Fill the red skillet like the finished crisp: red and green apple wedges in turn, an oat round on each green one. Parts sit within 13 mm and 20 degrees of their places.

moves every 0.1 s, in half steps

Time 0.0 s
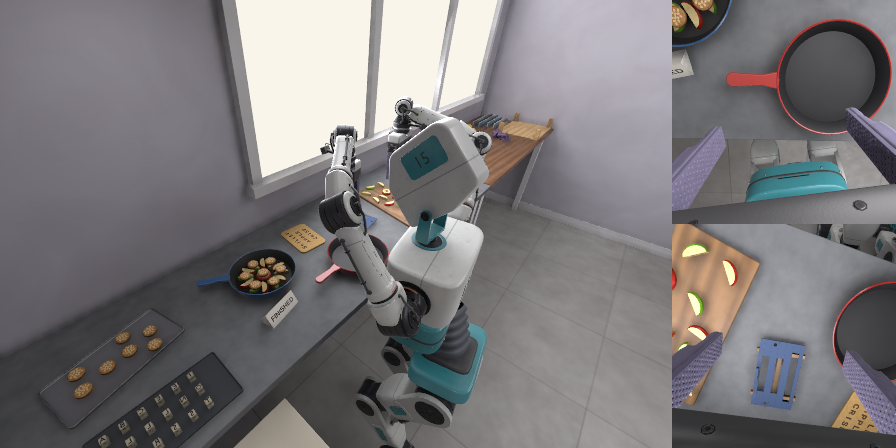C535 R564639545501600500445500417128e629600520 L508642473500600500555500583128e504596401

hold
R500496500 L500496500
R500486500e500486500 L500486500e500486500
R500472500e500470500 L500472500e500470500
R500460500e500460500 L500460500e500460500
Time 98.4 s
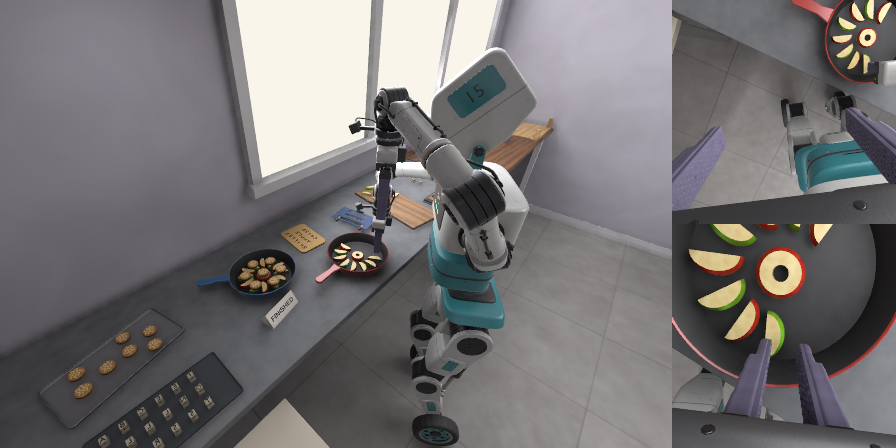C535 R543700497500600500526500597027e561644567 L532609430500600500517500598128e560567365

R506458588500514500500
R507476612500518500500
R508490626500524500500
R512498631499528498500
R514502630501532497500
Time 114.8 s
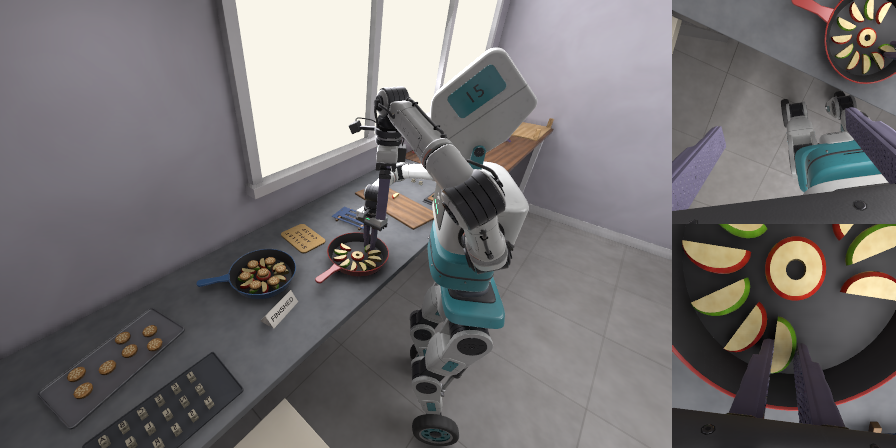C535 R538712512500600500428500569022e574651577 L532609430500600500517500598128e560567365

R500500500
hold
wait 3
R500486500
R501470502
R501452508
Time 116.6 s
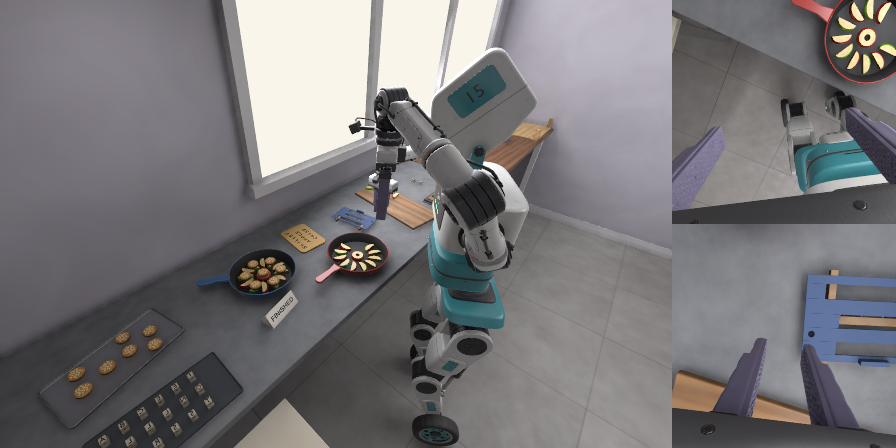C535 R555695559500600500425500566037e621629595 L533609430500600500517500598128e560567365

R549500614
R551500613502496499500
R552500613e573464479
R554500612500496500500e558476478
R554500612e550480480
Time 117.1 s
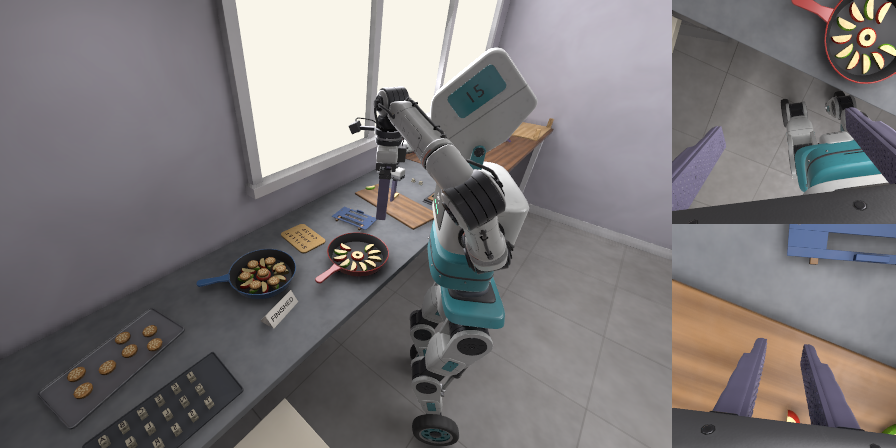C535 R569695591500600499423500564037e643617591 L533609430500600500517500598128e560567365

R555502609502498499500e536482483
R556502607502498499500e527490487
R550506592502496499500e516494491
R542508576
R527512551
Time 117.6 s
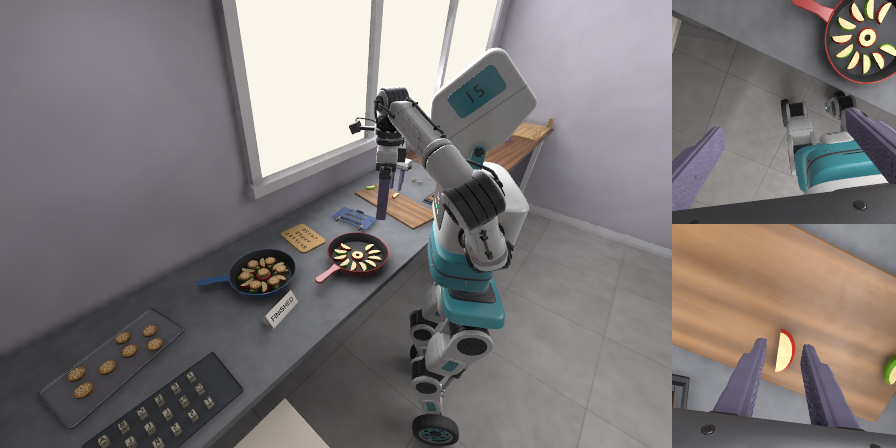C535 R583696618500600499421500562037e650614588 L533609430500600500517500598128e560567365

R517514530
R507510512
hold
hold
hold
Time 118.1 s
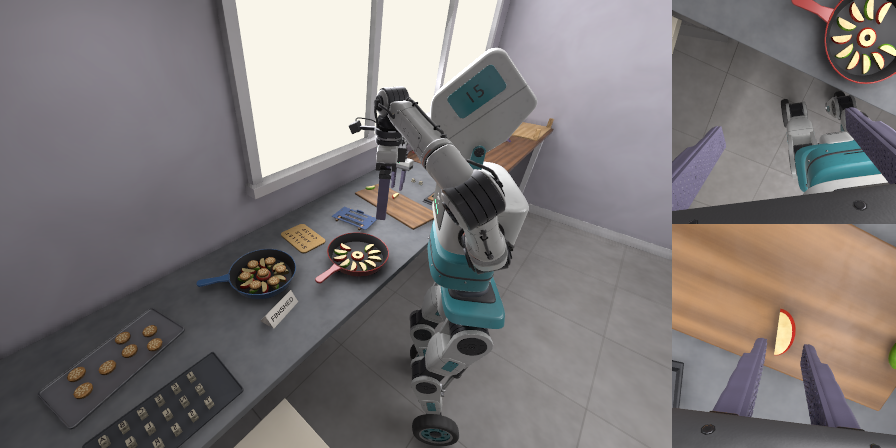C535 R585698622500600500421500562037e650614588 L532609430500600500517500598128e560567365

R498510501
R498524501
R498534501
R498538501
R500534500500498500500
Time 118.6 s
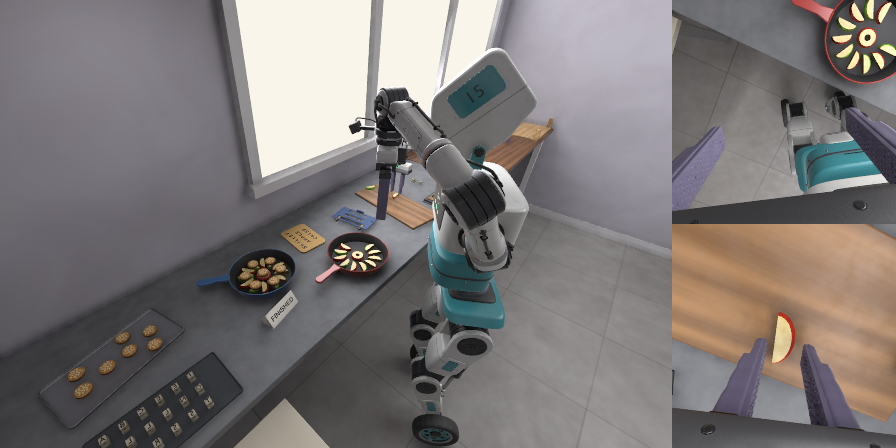C535 R585705622500600500421500562037e648615589 L533609430500600500517500598128e560567365

R500526500
R500518500
R500512500
R500506500
R500502500
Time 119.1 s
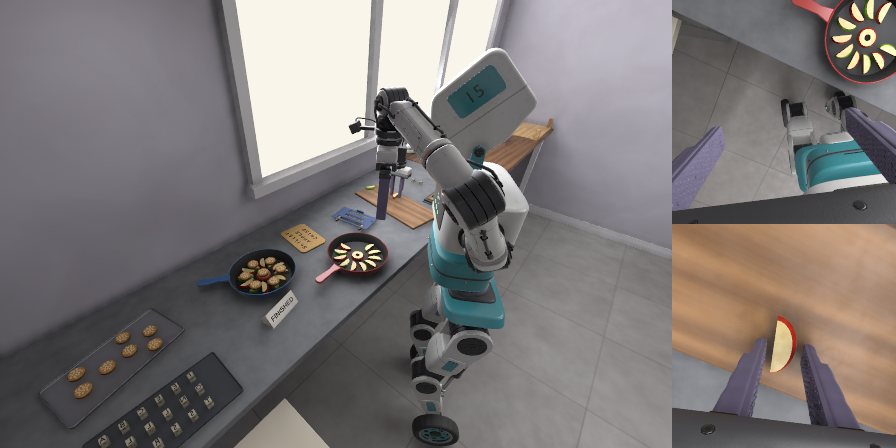C535 R585710622500600500421500561037e647616589 L532609430500600500517500598128e560567365

hold
R500500500500500500483
hold
hold
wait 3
R500496500
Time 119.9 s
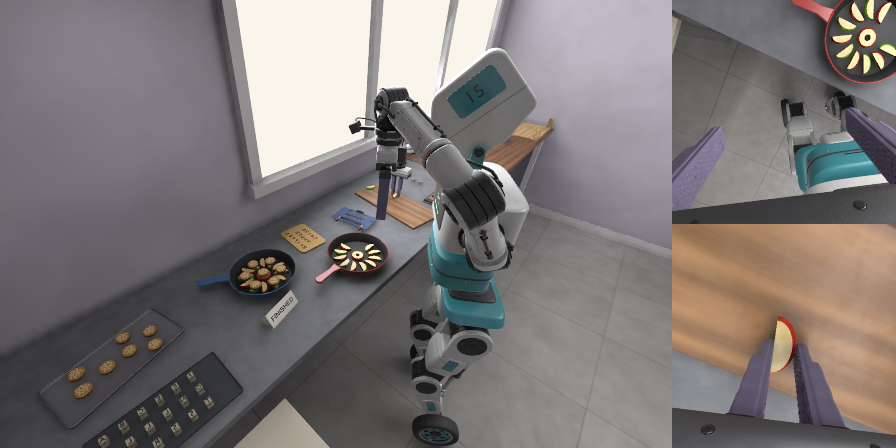C535 R585710622500600500421500561022e647616589 L532609430500600500517500598128e560567365

R500490500500500500497
R500480500
R500470500
R500462500
R500462500
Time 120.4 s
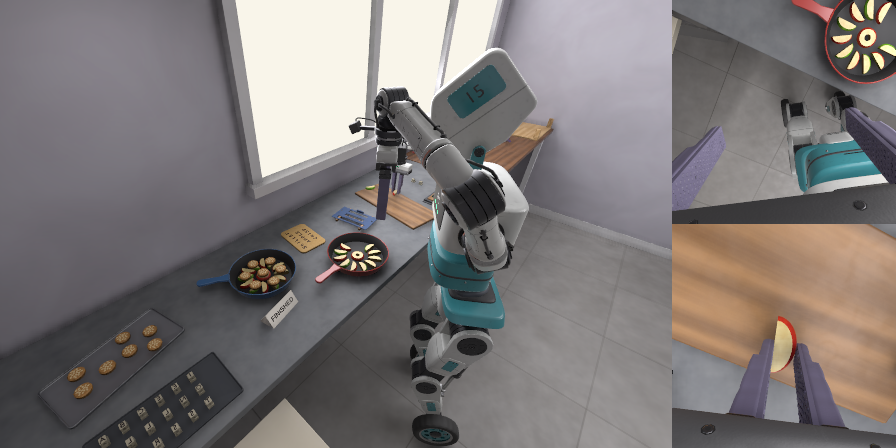C535 R585703622500600500421500561022e648614588 L532609430500600500517500598128e560567365

R500472500
R500488500
hold
hold
R494490491
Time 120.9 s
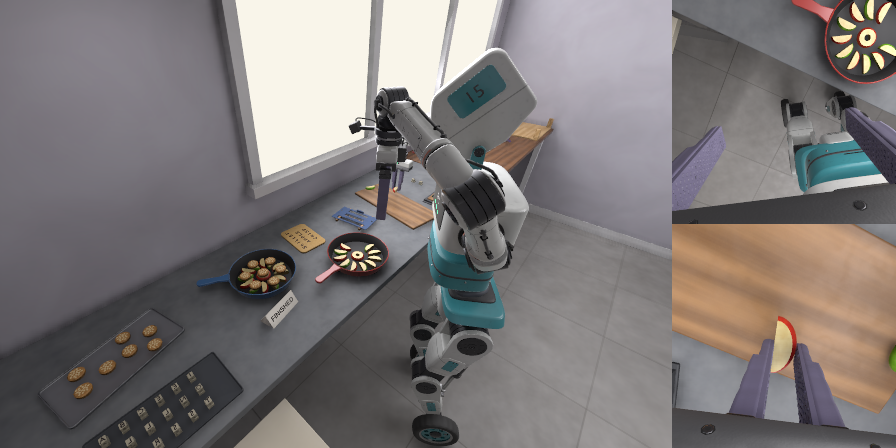C535 R585699622500600500421500561022e649614588 L532609430500600500517500598128e560567365

R489482479500498500500
R476480458500496500500e504504498
R465484434500494500500e499508503
R452490414500492500500e488508507
R443496398500490500500e475510512
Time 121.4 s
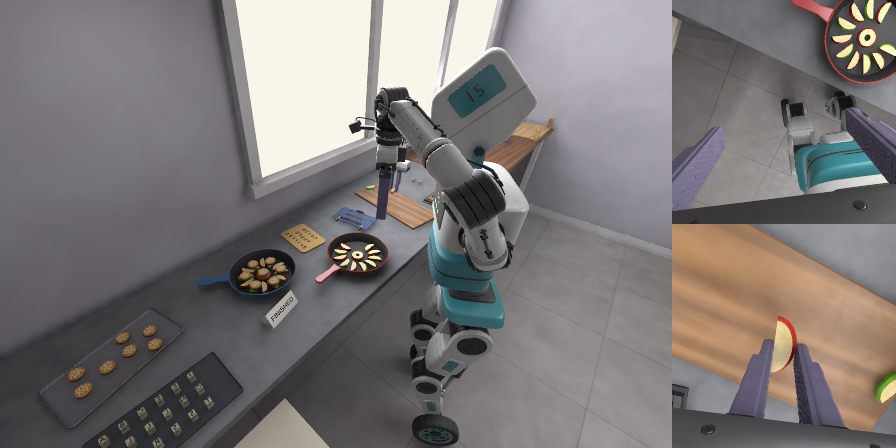C535 R577695608500600500418499558022e648615588 L533609430500600500517500598128e560567365

R442500390499488498500e466520518
R440498390498488501500
R440500390498486501500
R440500390497484499500
R440500390498484501500
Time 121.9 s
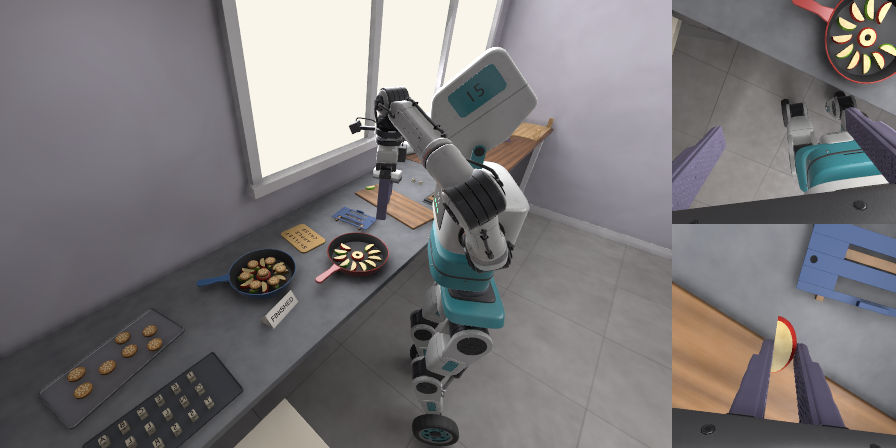C535 R561695577500600500411500546022e633622594 L533609430500600500517500598128e560566365

R441500392498484501500
R440500390498484501500
R440500390500486500500
R441500392500486500500
R440500390498486501500
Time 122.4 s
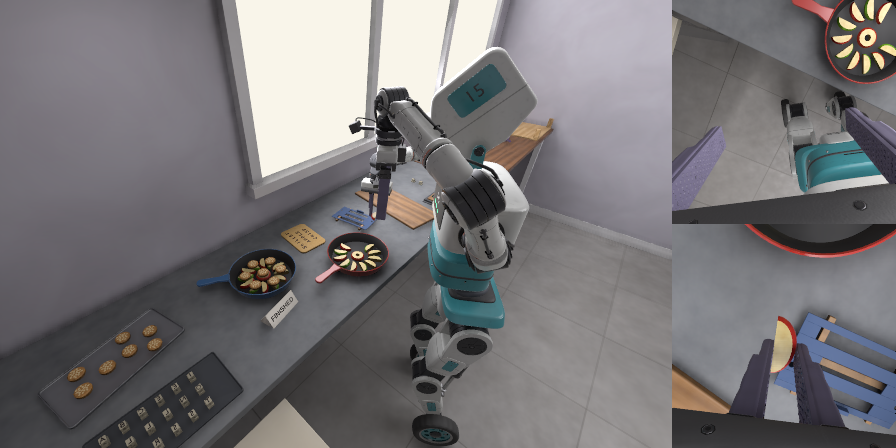C535 R544695546500600501406500533022e602636593 L532609430500600500517500598128e560566365

R440504390498488501500e376532456
R442510394498490501500e386524447
R450524408498492501500
R460538428500494500500
R475550454500496500500
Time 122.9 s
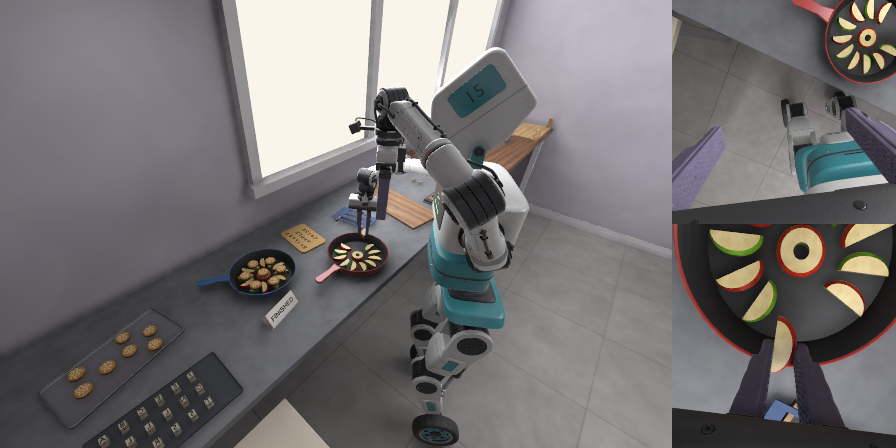C535 R530700520501600501403501525022e573645579 L532609430500600500517500598128e560567365

R488552475499498503500
R496544491
R499532498
R500522500
R500514500500498500505
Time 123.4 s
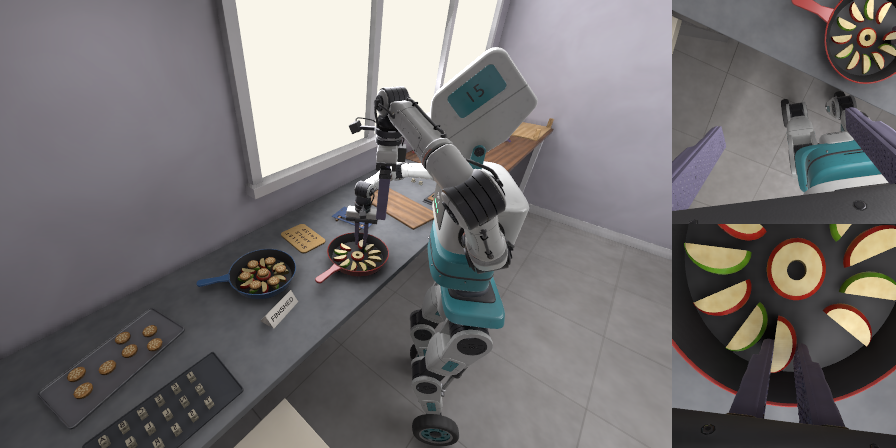C535 R529711516500600500403500524022e573650576 L533609430500600500517500598128e560567365

R501508502
hold
hold
hold
hold
R500484500
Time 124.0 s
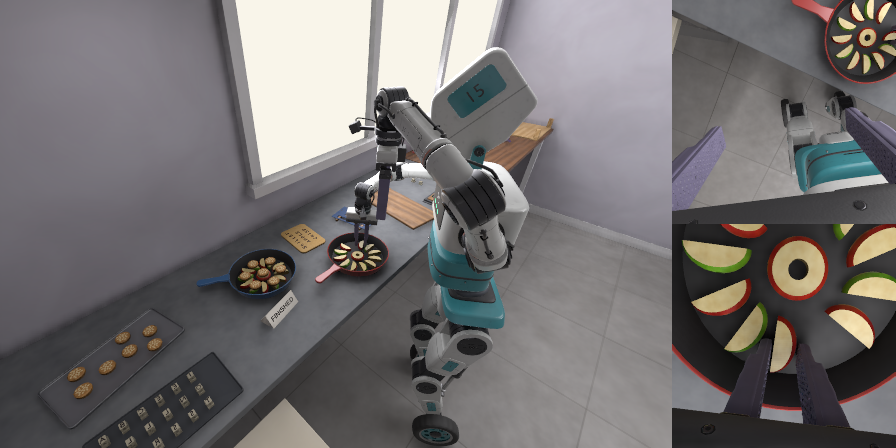C535 R529712517500600500403500523027e573650576 L532609430500600500517500598128e560567365

R501468502
R502450510500502500500
R504436524500506500510
R510442552500510500500
R516458582500512500500
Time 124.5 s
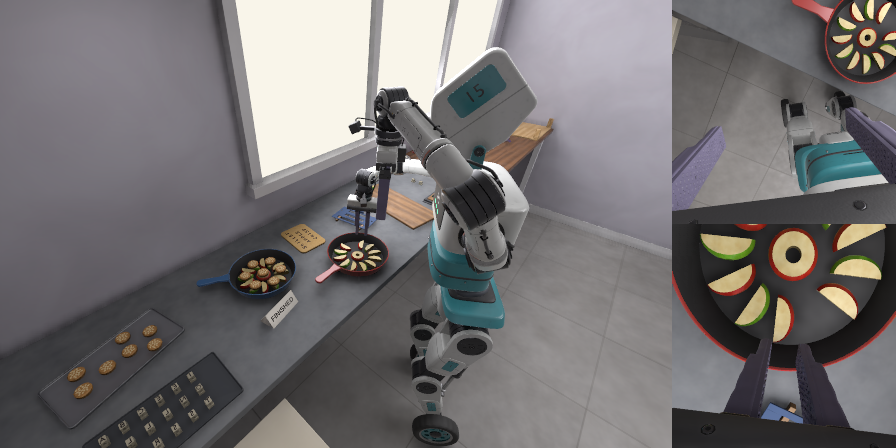C535 R530698523500600500404499527027e576644581 L532609430500600500517500598128e560567365

R520476608499516498500
R524490622499522498500
R525498626500528500500
R525500626500532500500
R523500626500536500500
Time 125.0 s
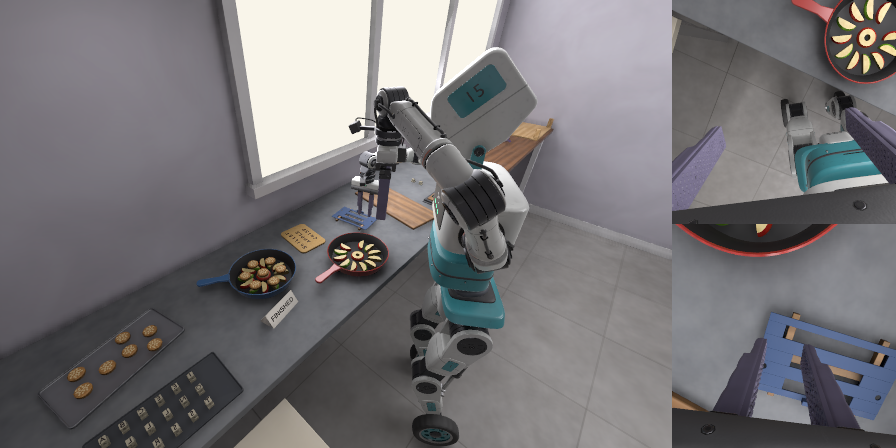C535 R536695556500600499413500549037e601636593 L533609430500600500517500598128e560567365

R524500628502536499500
R524500628502536499500
R523500626502538499500
R523500626502538499500
R524502628502538499500
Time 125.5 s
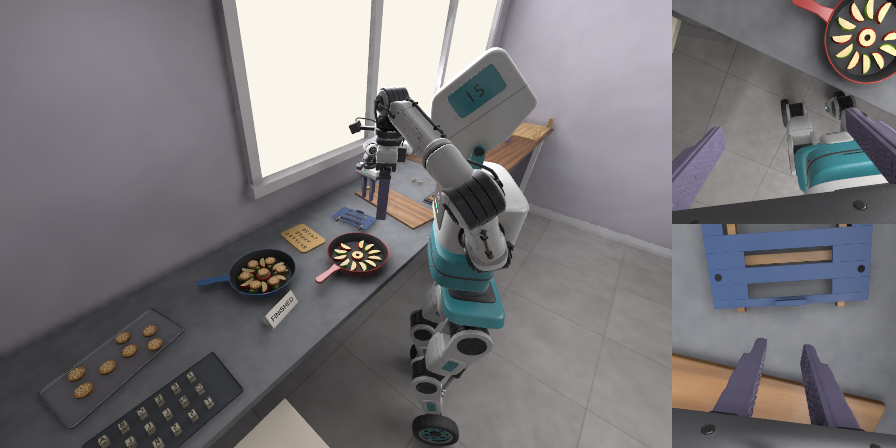C535 R542695592500600499436501576037e617630595 L533609430500600500517500598128e560567365

R524502628503536501500
R523500626503532501500
R523500626502528499500
R525502624502524499500
R521506610503520501500
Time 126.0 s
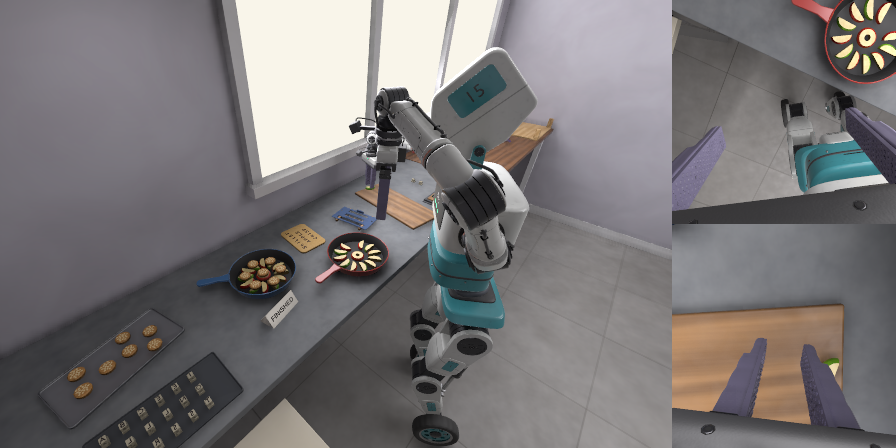C535 R549695627500600499461501592037e616630595 L532609430500600500517500598128e560567365

R514508593503514501500
R509512563502508499500
R504516535502504499500
R500510515
hold
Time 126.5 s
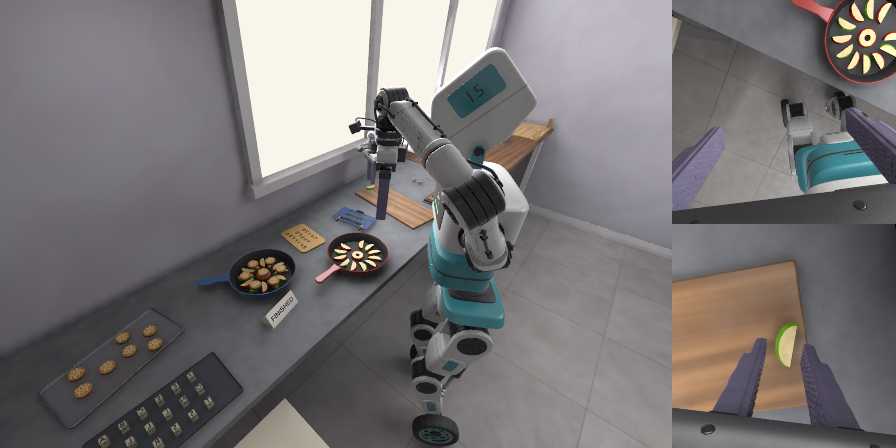C535 R552698643500600499469501595037e609633595 L532609430500600500517500598128e560567365

R498500501502500499500
hold
R499502498
R499512498
R500522500e502500499
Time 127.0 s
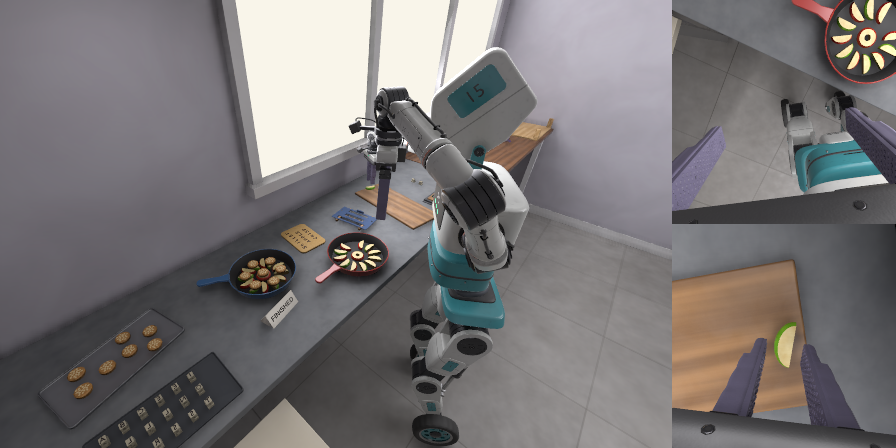C535 R552699643500600500469500595037e609633595 L533609430500600500517500598128e560567365

R500534500
R498538501
R500534500
R500526500
R500518500
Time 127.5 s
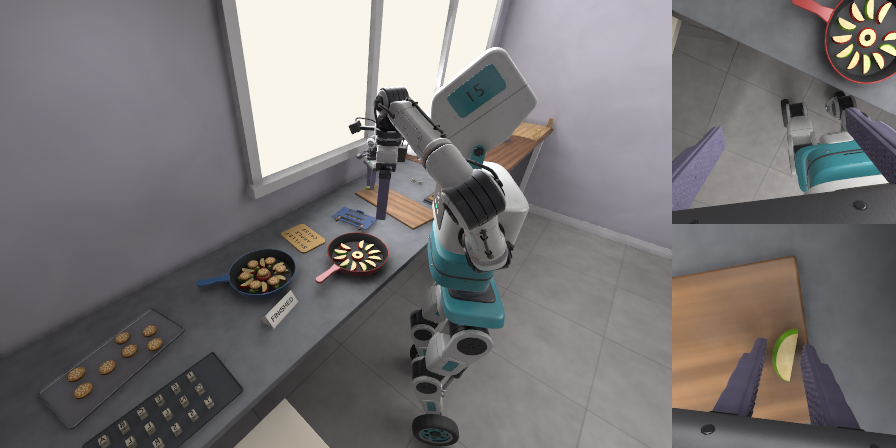C535 R552708643500600500469500595037e609635594 L532609430500600500517500598128e560567365

R499512498
R500506500
hold
hold
R500500500500500500482
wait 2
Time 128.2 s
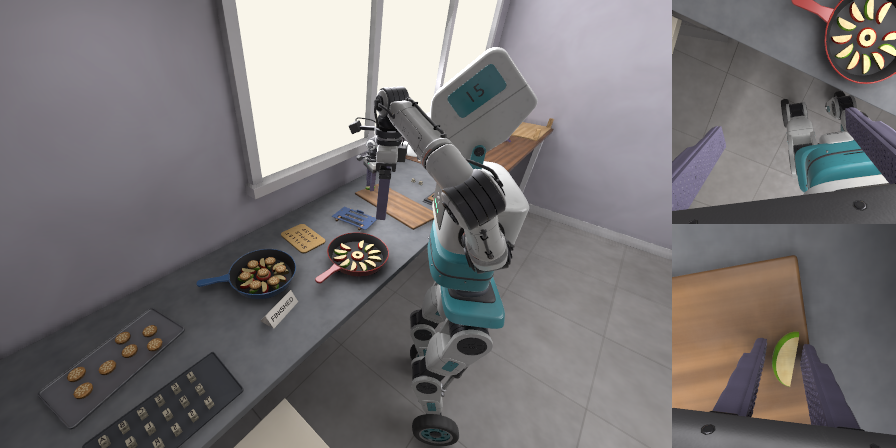C535 R552710643500600500469500595037e608635594 L532609430500600500517500598128e560567365

hold
hold
hold
R500498500
R500494500
R500486500
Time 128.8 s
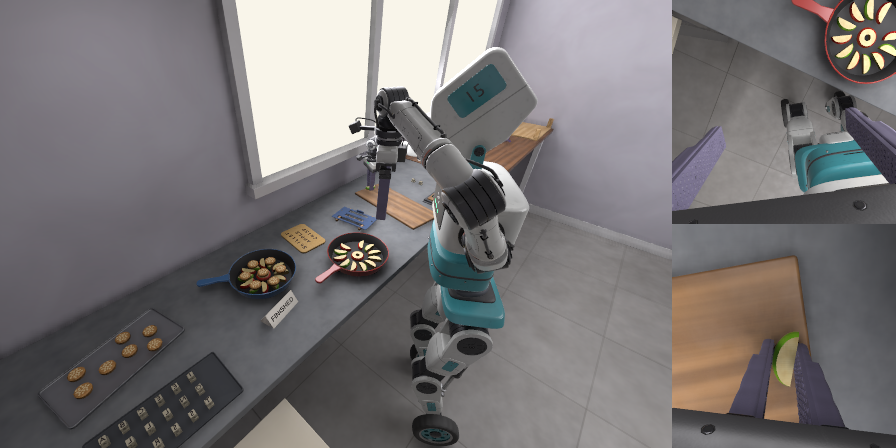C535 R552709643500600500469500595022e609635594 L532609430500600500517500598128e560567365

R500474500
R500464500
R500462500
R500466500
R500480500
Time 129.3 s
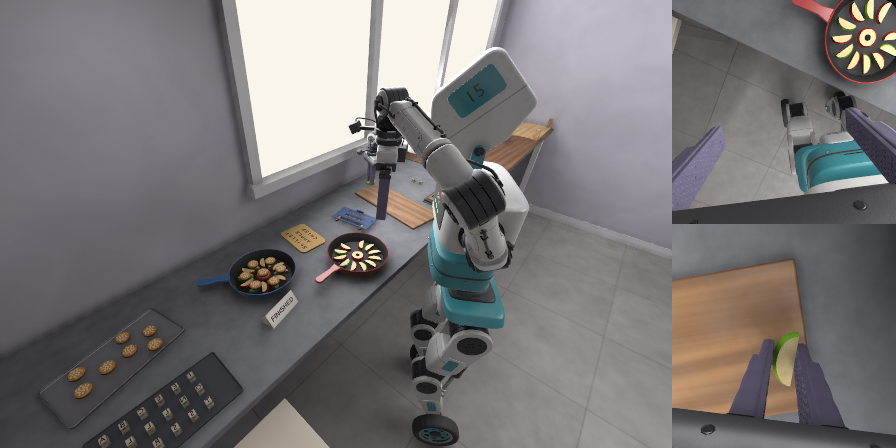C535 R552700643500600500469500595022e609633595 L533609430500600500517500598128e560567365

R500494500
hold
hold
R497490493500504500500
R494482479500508500500
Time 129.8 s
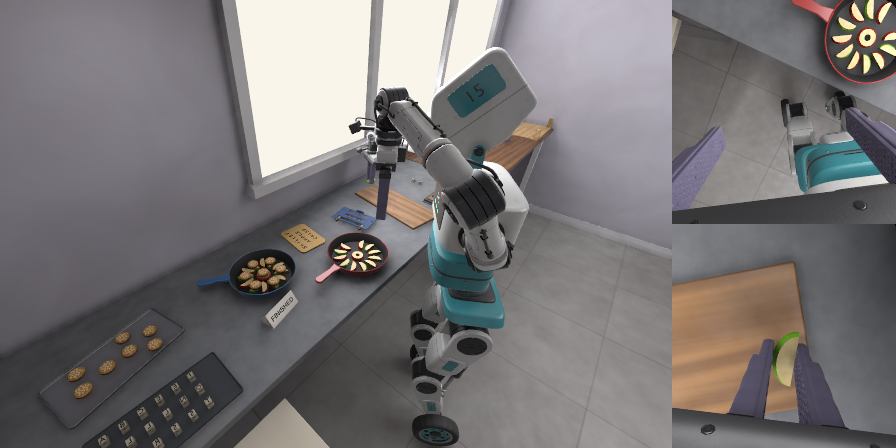C535 R551698641500600500471500596022e609632595 L532609430500600500517500598128e560567365

R488480455500512500500
R482484430500518500500
R474490405500524500500
R470496389498530501500
R467498382498538501500
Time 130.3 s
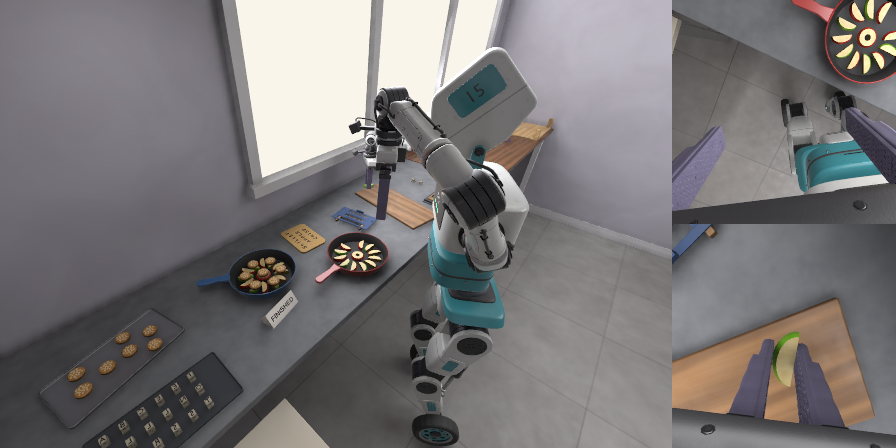C535 R545695617500600501493499600022e617630595 L533609430500600500517500598128e560567365

R469500381497544499500
R468500379497548499500
R466500380498552501500
R465500382498554501500e462510498
R467500382497554499500e453512495
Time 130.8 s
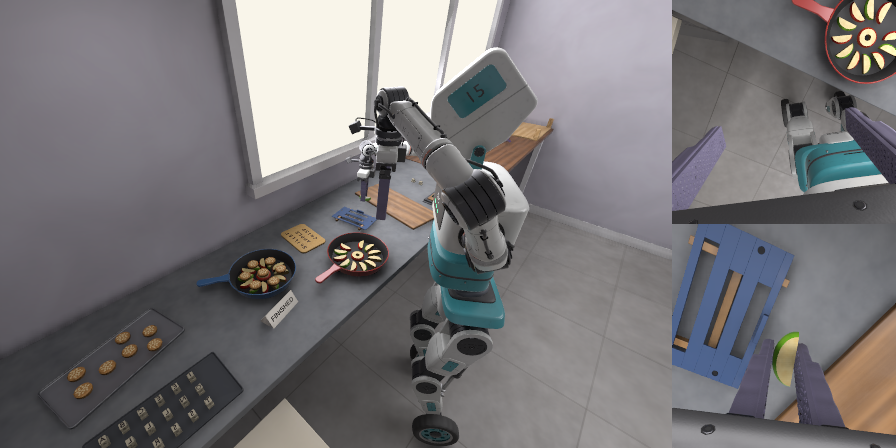C535 R536695584500600501540499592022e611632595 L533609430500600500517500598128e560567365

R467500382497554499500e445518492
R467500382498556501500
R467500382498556501500
R467500382497552499500
R467500382497548499500
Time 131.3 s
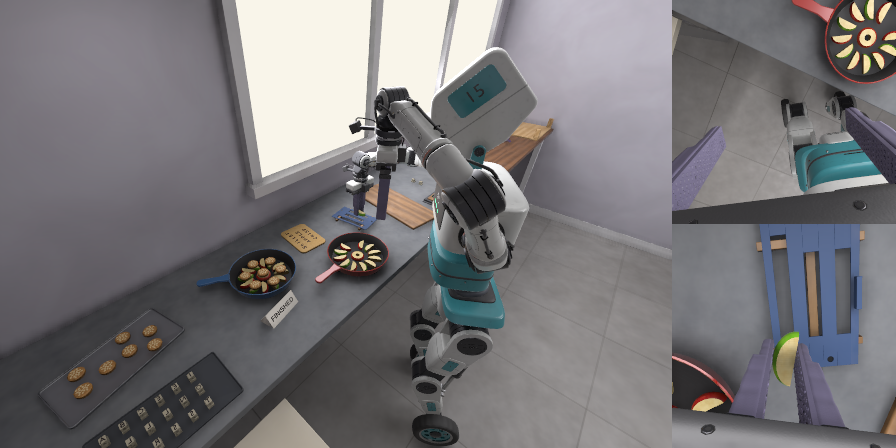C535 R527695551500600500579499561022e593639590 L533609430500600500517500598128e560567365

R468500384498544501500
R468504384500538500500
R469512387500534500500e418518447
R473526403498526501500
R480538424498518501500
